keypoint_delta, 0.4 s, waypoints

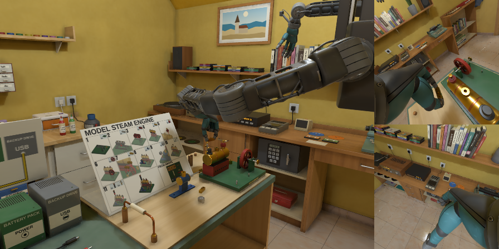R 535 -57 1550, -49 87 -2, 59 34 73, 96, tips 15 -12 123, 21 106 124, 4 106 125, -13 107 122. L 108 340 1142, 5 99 -9, -82 -1 -58, 17, tips 15 -25 124, 14 -70 125, 6 -43 66, -10 -41 58. Base. Camera 503, 0 24 97, 100 -1 0

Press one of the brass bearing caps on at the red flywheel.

R500500500 L553441490516500508489500494t501482495i503519495m500499498r500499498 B500500500
